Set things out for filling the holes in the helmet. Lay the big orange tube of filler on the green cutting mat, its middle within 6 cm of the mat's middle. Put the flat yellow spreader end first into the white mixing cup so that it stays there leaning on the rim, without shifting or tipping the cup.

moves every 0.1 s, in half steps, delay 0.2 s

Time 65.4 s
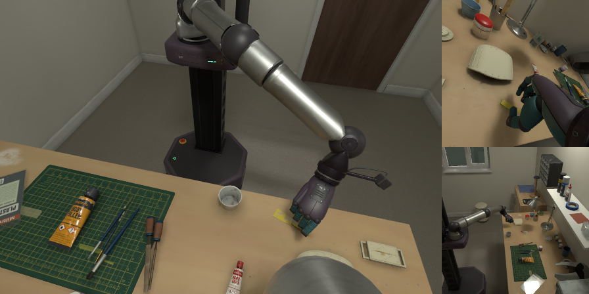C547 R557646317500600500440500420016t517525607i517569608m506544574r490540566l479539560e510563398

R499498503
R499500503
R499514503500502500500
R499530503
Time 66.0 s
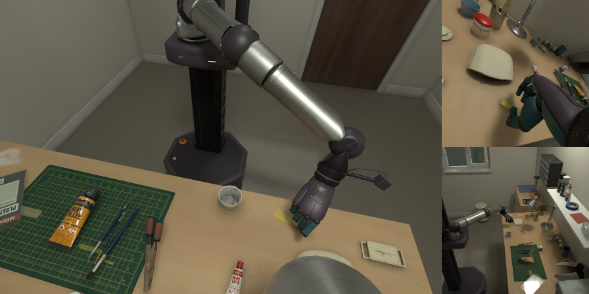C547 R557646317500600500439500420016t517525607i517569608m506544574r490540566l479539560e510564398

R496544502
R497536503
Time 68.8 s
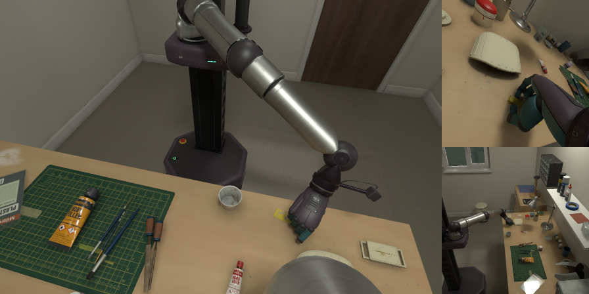C547 R557657317500600500438500421008t518530607i518563608m506543564r490541558l479540552e514573400

R457412505477514481500m500501499r499502499l500501499
R440396508467520473500
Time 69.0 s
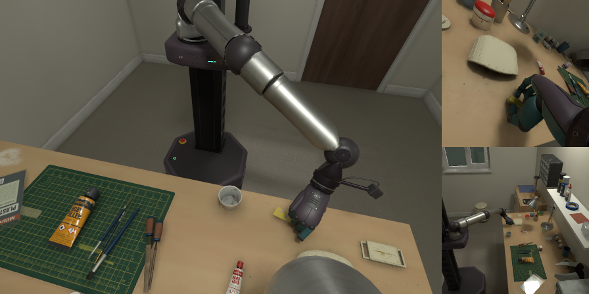C547 R556655317500600500438500421008t518530607i518563608m506544563r490541557l478541552e512569399

R424388515463524468500
R413392519459526465500
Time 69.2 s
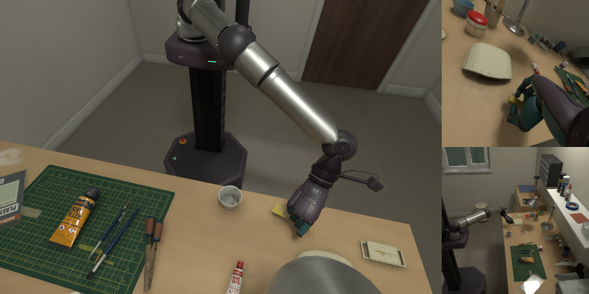C547 R554648316504600494436498423009t518530607i518563608m506545563r490542556l478541551e506561396

R401404527458526463500
R390422531458528463500
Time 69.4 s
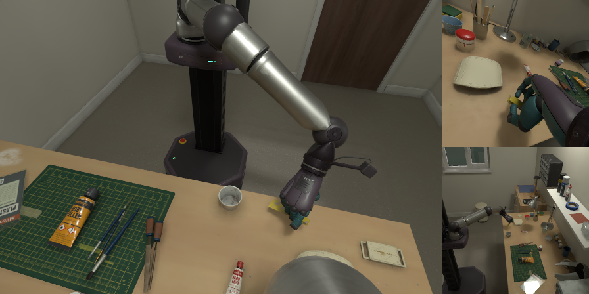C547 R549639316512598483431496428009t518530607i518563608m506545562r490543556l478542551e497548394

R383442536459526465500
R386460537462526466500
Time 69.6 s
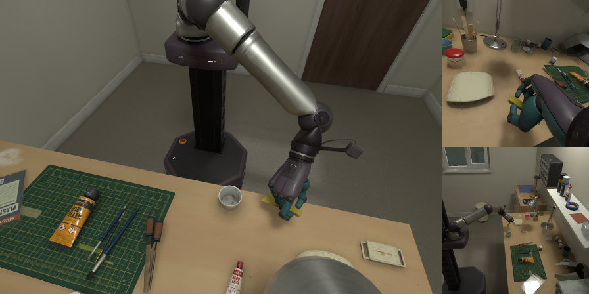C547 R542630317520593470425495434009t518530607i518563608m506545562r490543556l478542551e488538395

R394478536465522469500
R406490533469520474500
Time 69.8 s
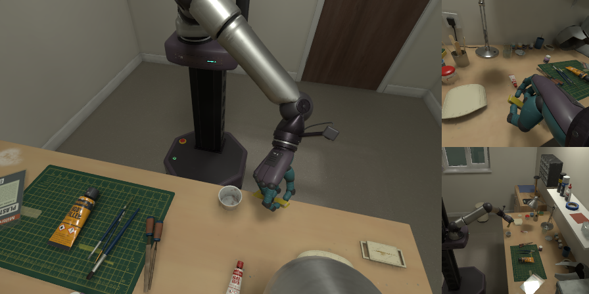C547 R535625319525589461421495439009t518530607i518563608m506545562r490543556l478542551e480529398

R425500527475516478500
R446502521482512484500
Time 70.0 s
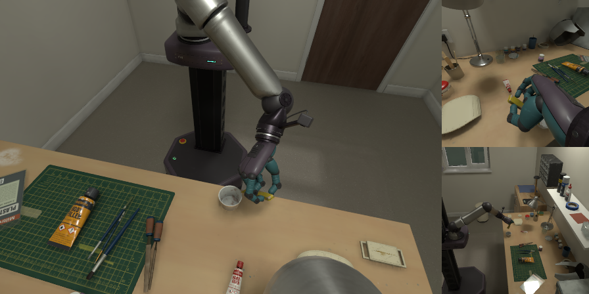C547 R524622322531579447416497446009t518530607i518563608m506545562r490543556l478542551e474524400

R465502515489508489500
R476502510493504494500
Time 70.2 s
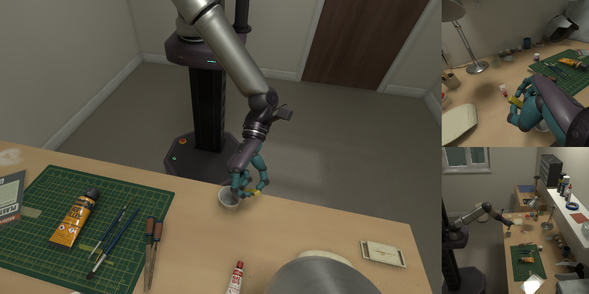C547 R518621323532574442414498450009t518530607i518563608m506545562r490543556l478542551e471523401

R485500506
R491500504497502497500
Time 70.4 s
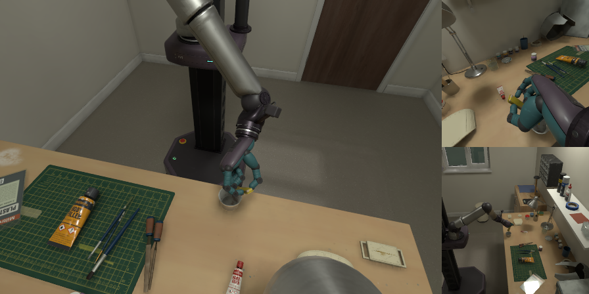C547 R514622325534569436412500453009t518530607i518563608m506545562r490543556l478542551e468523401

hold
hold
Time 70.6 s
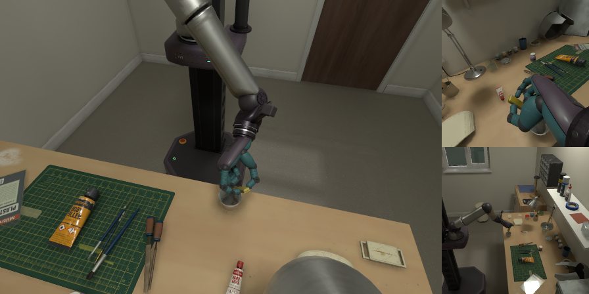C547 R512622325534568435411500453009t518530607i518563608m506545562r490543556l478542551e468523401

R497498503
hold
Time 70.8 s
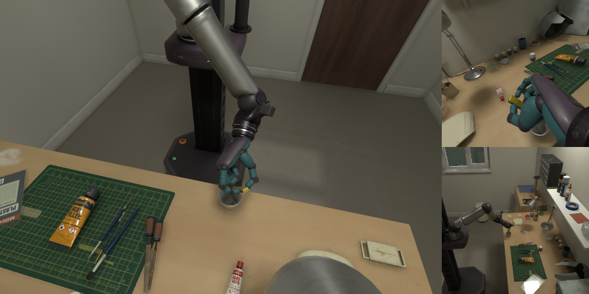C547 R512622325534567435411500454009t518530607i518563608m506545562r490543556l478542551e467523401

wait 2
R499510503499502503500
R499520503497506503500
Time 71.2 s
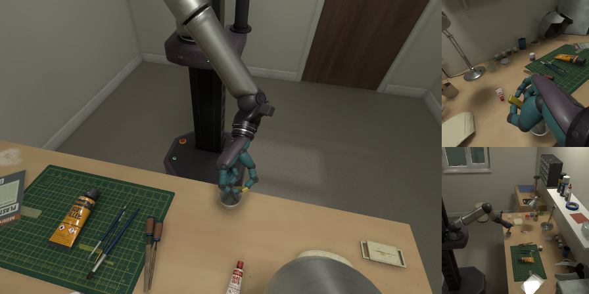C547 R512622325534567434411500454009t518530607i518563608m506545562r490543556l478542551e467523401

R499534503496510506500
R499542503496512506500
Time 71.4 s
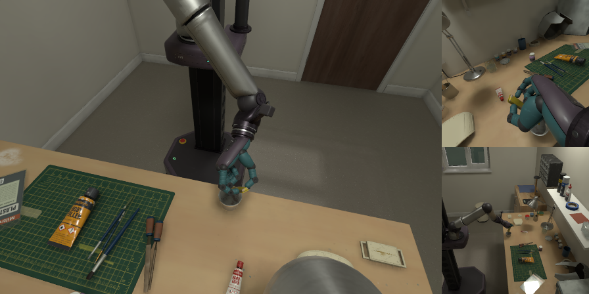C547 R512623325533567434411500455009t518530607i518563608m506545562r490543556l478542551e468523401

R497548503496510506500
R497548503
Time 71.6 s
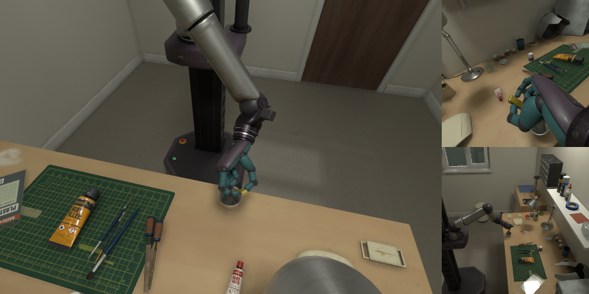C547 R512625325531567433410498456009t518530607i518563608m506545562r490543556l478542551e469526399

R495546504
R495540504e503538486
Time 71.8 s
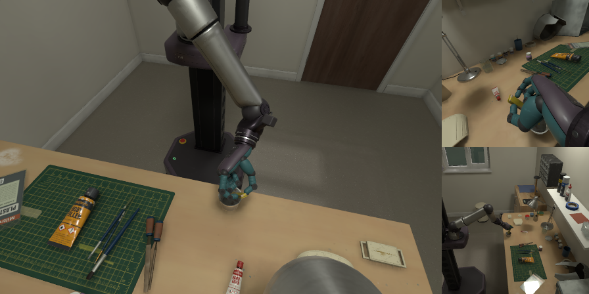C547 R512630325528567431409496460009t518530607i518563608m506545562r490543556l478542551e472529398

R498532505
R498524505
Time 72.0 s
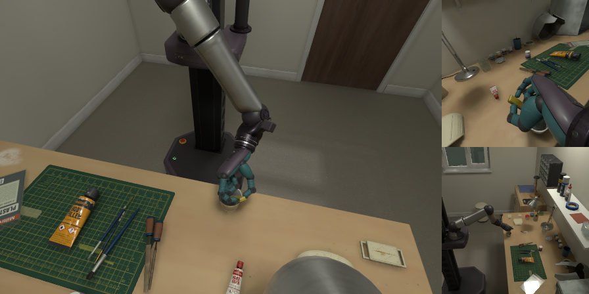C547 R511633325527567431408495460009t518530607i518563608m506545562r490543556l478542551e473532396

R499516503
R499512503t500505498i501492496
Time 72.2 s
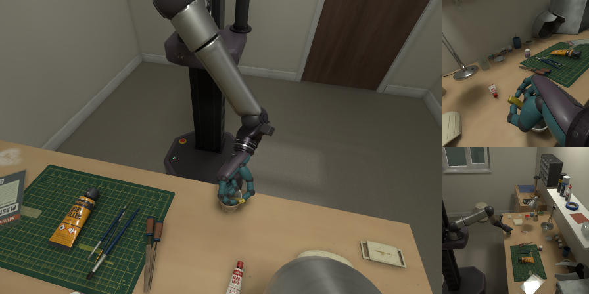C547 R511636325527567431408495460009t518530607i518563608m506545562r490543556l478542551e473535395

hold
hold
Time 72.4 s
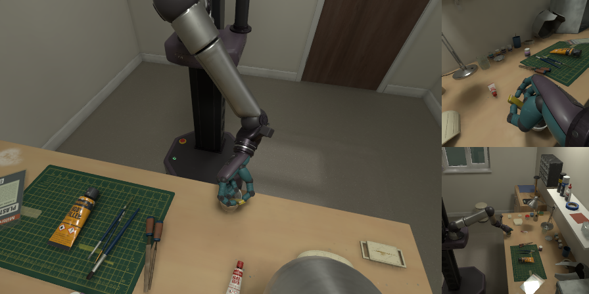C547 R511638325527567431408495460009t518530607i518563608m506545562r490543556l478542551e473537395

R499500503
hold
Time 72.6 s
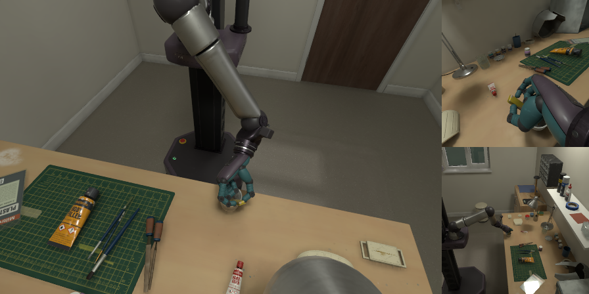C547 R511638325527567431408495460009t518530607i518562608m506545562r490543556l478542551e473537394

hold
hold
Rt500503498i501497498
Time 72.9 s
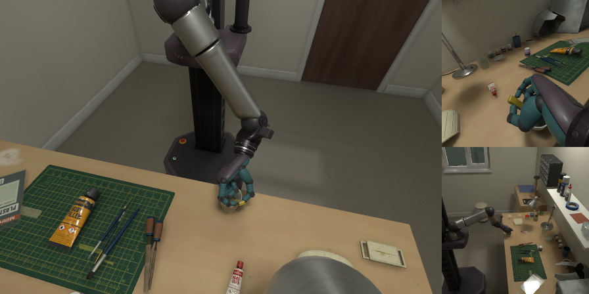C547 R511638326527567431408495460009t518530607i518562608m506545562r490543556l478542551e473538394

Rt500500499i500499500
Rt500498500i500502500
Rt499495500i499504500
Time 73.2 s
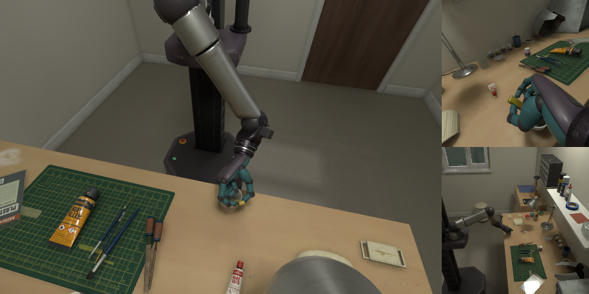C547 R511638326527567431408495460009t518530607i518562608m506545562r490543556l478542551e473538394

Rt499494500i499508500m500499503r500499502l500499501
Rt499496500i499506500m500499506r501497503l501498505
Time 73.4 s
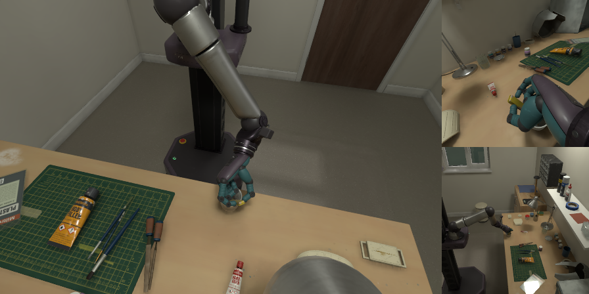C547 R511638326527567431408495460011t518528607i518563608m506545562r490543556l478542551e473538394

Rt500499500r500499505l500499503
Rm500500506r500499503l501499505
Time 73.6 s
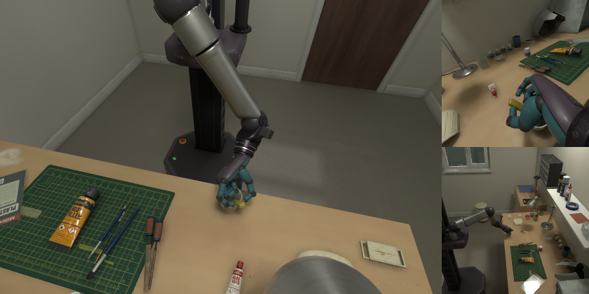C547 R511638326527567431408495460016t517525607i517566608m506545563r490543556l478542551e473538394

R496492506t500500499m500500506r500501505l501499504
R495482513m500499505r500499505
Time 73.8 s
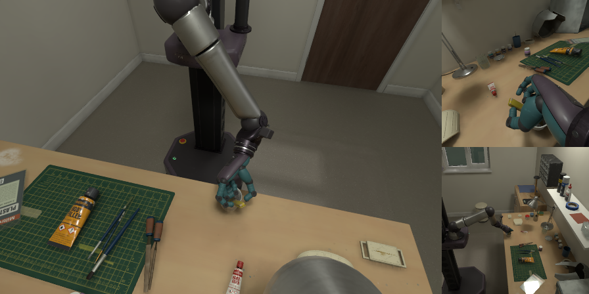C547 R511638326527567431408495460018t517524607i517570608m506544568r490541560l478540554e473538394

R490470522t500499500i500501500r500499504l500499502
R489458531m500500501r500500502l500500502
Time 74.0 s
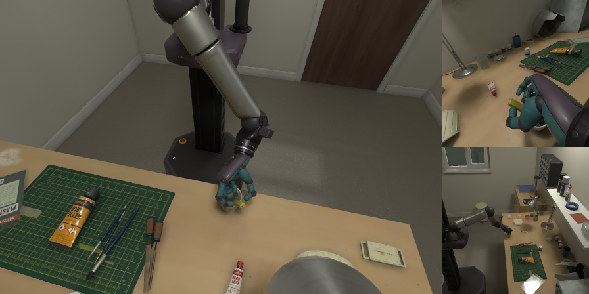C547 R511638326527567431408495460018t517524606i517570608m506544572r490541563l479539558e473537394

R486446539t500497500i500503499r500500501
R485432546r500500501
